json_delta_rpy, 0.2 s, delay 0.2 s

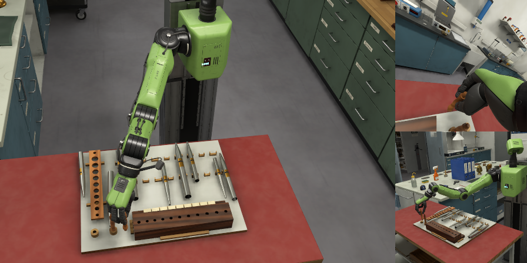R 692 -477 1055, 7 -4 -100, 75 -66 8, 7, tips 15 36 124, 24 60 126, 6 56 125, -10 37 62. Base. Camera 1490 -590 2167, -67 28 -68, 32 94 6

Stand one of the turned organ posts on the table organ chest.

{"arm": {"position": {"x": 5.5, "y": 42.9, "z": 0.0}, "rotation": {"roll": 0.1, "pitch": 0.8, "yaw": 5.5}, "grip": 0.00}}
